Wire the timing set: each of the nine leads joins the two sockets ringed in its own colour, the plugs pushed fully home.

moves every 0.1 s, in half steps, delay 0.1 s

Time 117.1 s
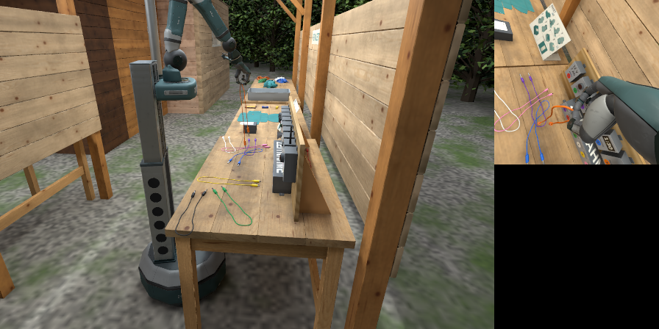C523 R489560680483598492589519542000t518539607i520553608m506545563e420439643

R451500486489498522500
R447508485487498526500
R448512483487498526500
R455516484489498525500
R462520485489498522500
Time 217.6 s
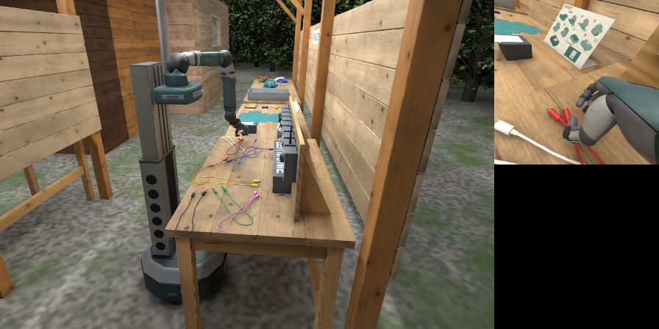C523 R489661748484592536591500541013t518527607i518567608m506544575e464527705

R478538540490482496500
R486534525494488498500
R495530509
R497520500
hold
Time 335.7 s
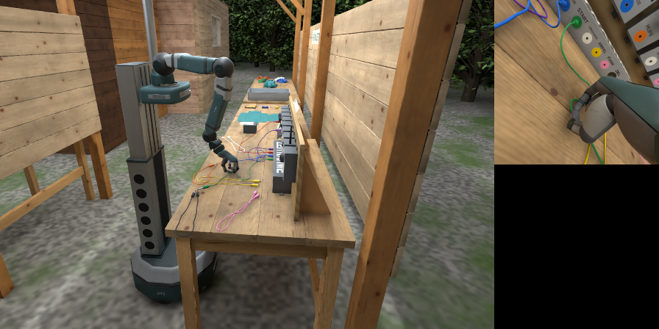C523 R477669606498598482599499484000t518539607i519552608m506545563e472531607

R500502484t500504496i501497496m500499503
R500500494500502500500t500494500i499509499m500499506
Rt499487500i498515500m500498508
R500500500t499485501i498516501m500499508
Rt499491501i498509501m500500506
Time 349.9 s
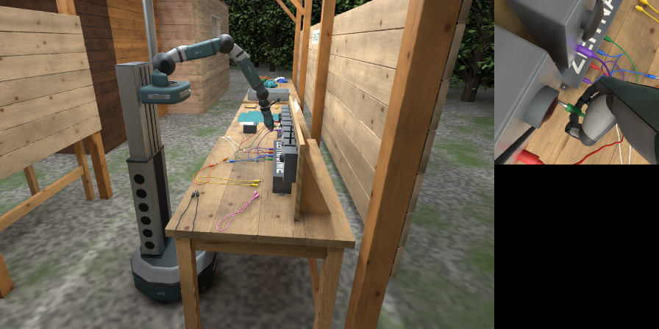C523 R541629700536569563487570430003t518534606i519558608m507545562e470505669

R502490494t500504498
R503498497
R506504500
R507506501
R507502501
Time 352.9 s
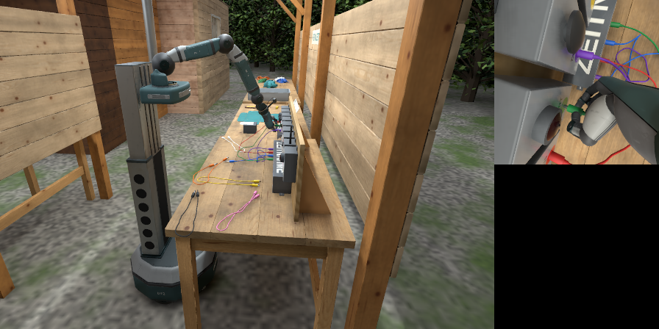C523 R549626699562547563494583444000t517536605i518558608m507546562e470505668

R520492502
R517492502
hold
hold
R510494501
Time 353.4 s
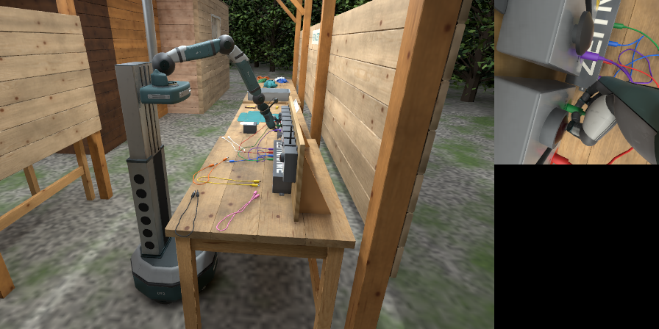C523 R550626699562547563494582444000t517536605i518558608m507546562e470506667

R507496501
R503496500
R500498500t503518490i504481488
R500498500t501506497i502493497
Rt500499500i500501500
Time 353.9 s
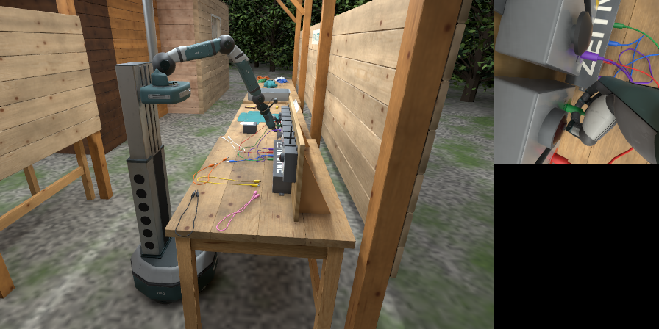C523 R550626699562547563495583444002t517536606i519559609m507546562e470505668

Rt499497501i499502500
Rt500495501i499504499
Rt500494500i499505499m500499505
Rt501497500i500504499m500499506
Ri500502499m500500506
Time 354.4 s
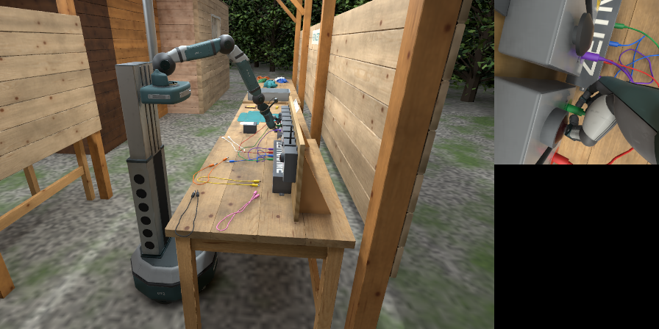C523 R550626699562547563495583444010t517529606i518565608m507544567e470505667

Ri500499500m500500506
Ri500499500m500499505
Rm499500503
Rm499500503
R500502500m499500503
Rm500500504
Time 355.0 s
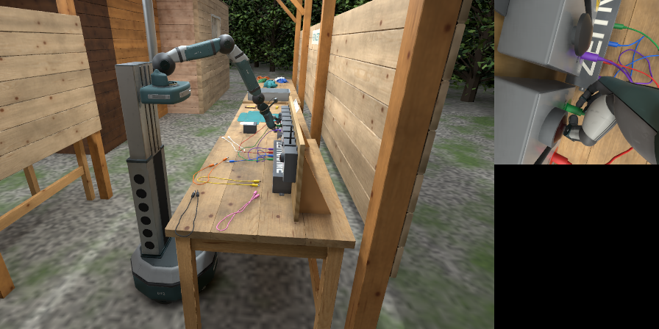C523 R550626699562547563495583444009t518530606i518564608m506543572e470505667

R489502501m500500504
R479502503
R476502503503502500500m500501503
R477500501m500501500
R484498500m500500499
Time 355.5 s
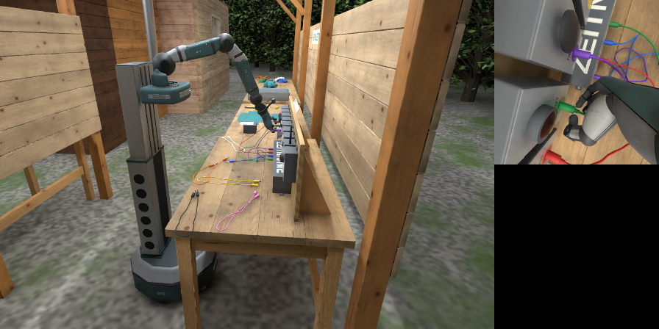C523 R545626699562546563495583445009t518530606i518564608m506544576e469503668

hold
Rm500500499
Rt500505500i501495500m500500499
hold
Ri501495500
R500500500i500495500
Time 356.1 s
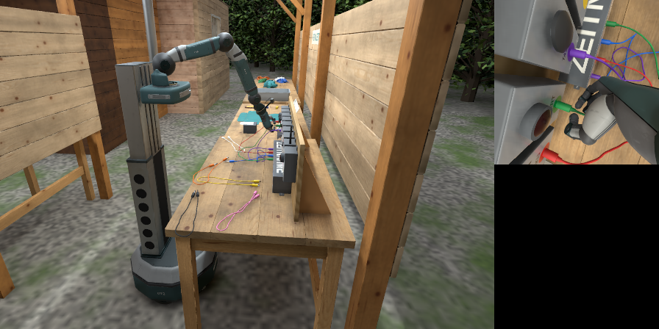C523 R545626699562546563495583445003t518534606i519560608m506543574e469503668

Rt500501500i500495500
Rt500502500i500495500
Rt500503500i500500499
Rt500503500i500501499
Rt500503500
Rt500504500
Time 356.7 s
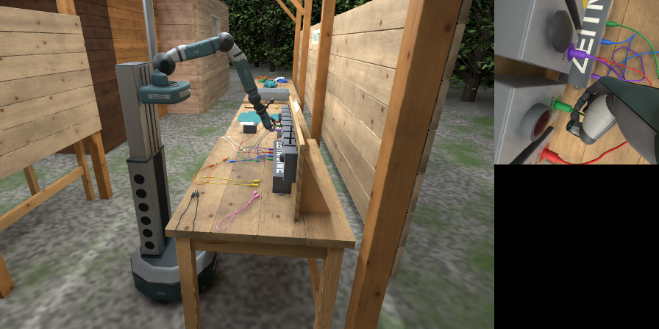C523 R545626699562546563495583445000t518538607i519557608m506543574e469503668

Rt500501500
Rt501508495i502491496m500500498
Rt503517488i504483489m500500497
Rt504523482i505478483m500500497
Rt503522484i504479485m500500497
R503498500t503518487i504482488m500500497
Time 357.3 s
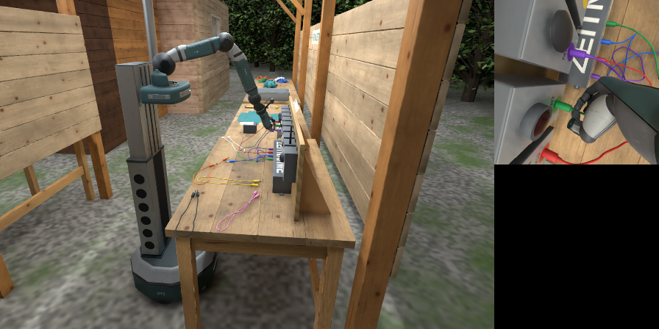C523 R545626699562546563495583445000t518540606i519555607m506544571e469503668

R510498501t502515490i503485491m500500497
R518496500t502513492i503487493m500500497
R526494501t502515490i503485491m500500497
R528494501t503517489i504483489m500500497
R528492501500500497500t504519487i504481486m500500497
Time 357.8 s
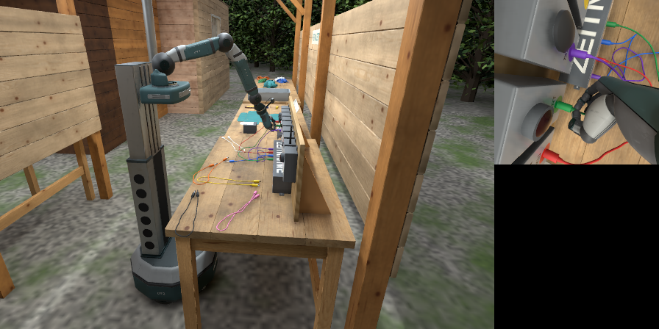C523 R545626699562547563494583444000t516541605i519556608m506544566e469504668

Rt506521486i505479484m500500497
R526494501t507522484i506477482m500501498
hold
hold
R518494500t506519487i505480485
R511496499t505517490i504482488
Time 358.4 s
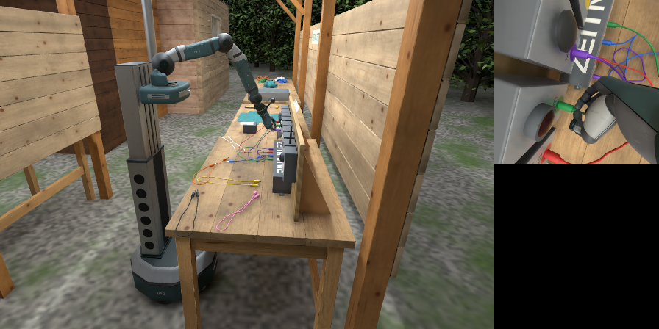C523 R546626699562547563494583444000t515541605i519556608m506545563e469504668

R506498500500498497500t505515491i503484489
R500498500t505514492i503485490
R499498501t504508495i502490493m500500502
Rt503498499i500501497m500499507
Rt503490501i499508499m500499507
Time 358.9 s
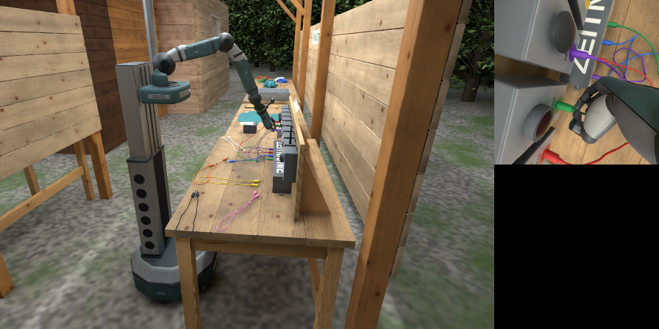C523 R545626699562546563495583444000t516540605i519556607m506544566e469503668

Rt502488502i499509500
R500500503i499508501m500500502
Rt500496501i500503501m500500502
R499500501500500500500m500500504
Rt500501499
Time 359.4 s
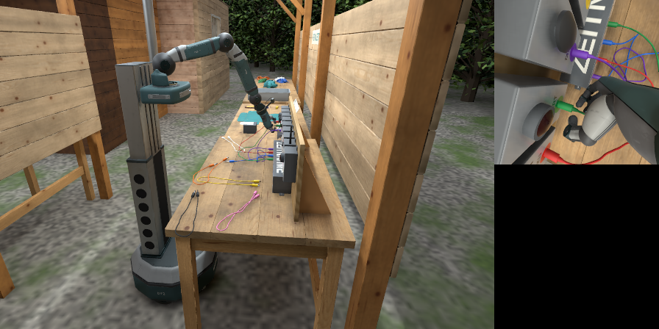C523 R545626699562546564495583444011t518529607i518565608m506543572e469503668

hold
R500500497
hold
hold
hold
R480494493
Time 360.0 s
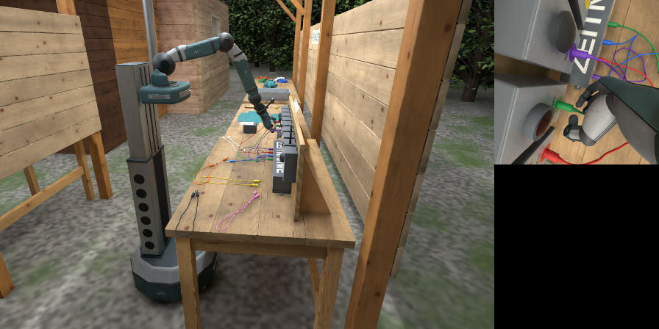C523 R545626699562546564495583444010t518529606i518565608m506544574e469503668

R457486488t499498500i499501499
R437478492500496500500
R425474503499490499500t500499500i500501500
R409474521491474495500
R395476537485458492500
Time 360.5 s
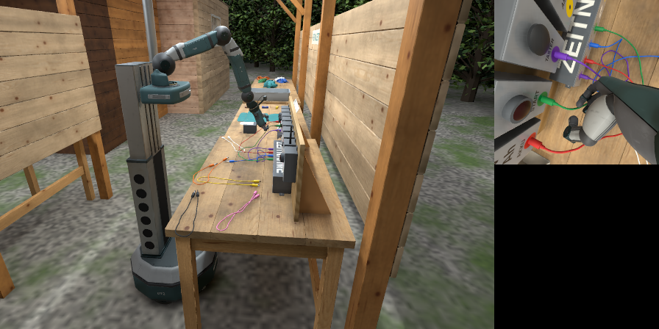C523 R526620700555547569505581441012t517528606i518566608m506544574e464492669

R385476548481444488500
R383478554478438486500
R383480557476434484500
R385480561478432483500
R386482568479430481500
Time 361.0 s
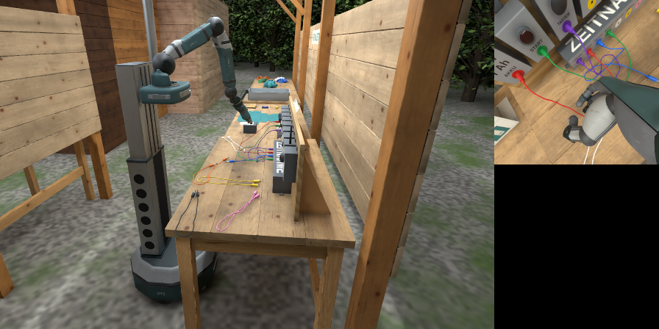C523 R495615714519557580549565442012t517528606i518566608m506544574e454482677

R388484575479428481500
R390492579477424477500
R394504580477420474500
R405520576476416473500
R417536573474416469500
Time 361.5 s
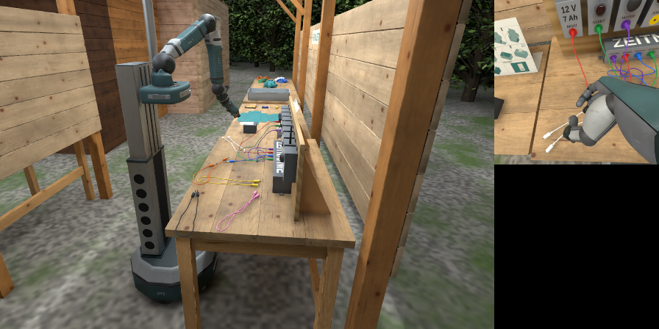C523 R468617731481574565590540481012t517528606i518566608m506544574e443481689

R435560570477418466500
R453580571477420463500
R474600571475422462500
R490612569476426460500
R498614565478430462500
